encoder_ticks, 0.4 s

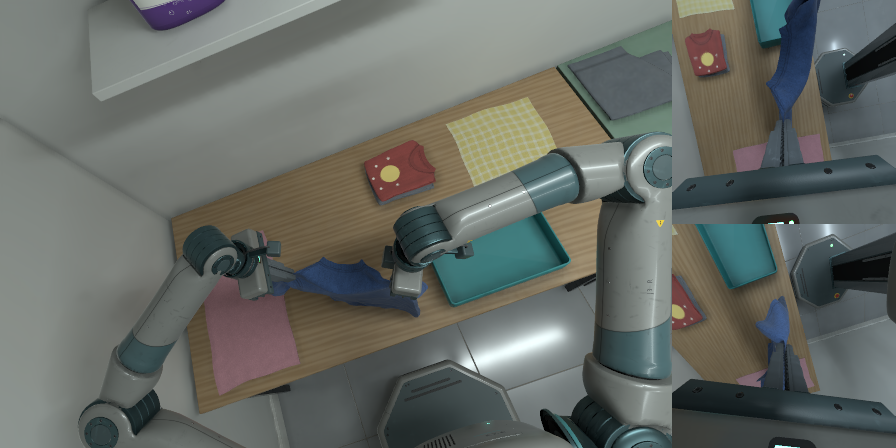R joints 118 25 -86 116 -62 80 30, 444 5 403, 1 21 -98, -89 44 9, 4. L joints 114 49 -87 106 117 -94 -32, 544 227 404, 1 -21 -98, -100 5 -2, 2. Torso joints 718. Base. Camera 261 29 1207, 41 6 -91, -30 -93 -20
3393,2328,1072,3366,1348,2962,2389,4,3346,2607,1053,3250,3377,974,1682,2,718,0,0,2048

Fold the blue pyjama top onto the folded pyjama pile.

3389,2358,1131,3408,1376,2983,2248,6,3397,2680,1080,3390,3456,978,1783,0,717,0,0,2048
